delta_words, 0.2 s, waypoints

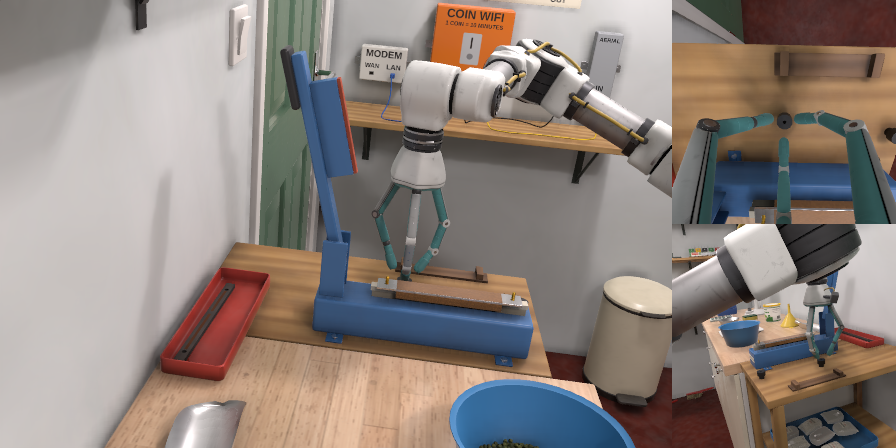R 152 500 1033, 0 100 0, 81 0 -59, 34, tips 0 -23 200, 20 11 199, -20 12 200. Camera 545, 3 39 92, 100 -8 0

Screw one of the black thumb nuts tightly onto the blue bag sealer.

R right 1 down 22 near 1 open 1t500500499i500500500m500500500
